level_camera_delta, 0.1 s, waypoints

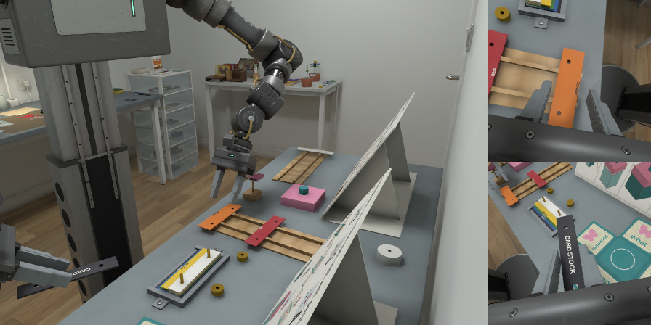R -286 343 446, 68 62 39, 50 0 -87, 27. L -66 425 843, -32 83 -46, -83 0 56, 50. Base. Camera 487, -1 37 93, 100 3 0

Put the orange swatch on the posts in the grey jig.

R500500500500500500495 L495529492500499500500 B500500501
